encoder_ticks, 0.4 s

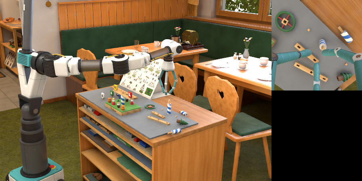R joints 103 59 -84 45 -96 101 -105, 633 -572 914, -2 1 -100, 1 -100 -1, 28, tips 0 -21 199, 17 10 199, -18 10 199. Torso joints 242. Base. Camera -986 -1862 1628, 68 66 -32, 69 -72 0
3225,2719,1096,2558,960,3193,852,28,0,-21,199,17,10,199,-18,10,199,242,0,0,2048

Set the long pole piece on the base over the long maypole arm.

3193,2706,1098,2517,955,3145,947,28,0,-20,199,17,10,199,-17,10,199,242,0,0,2048
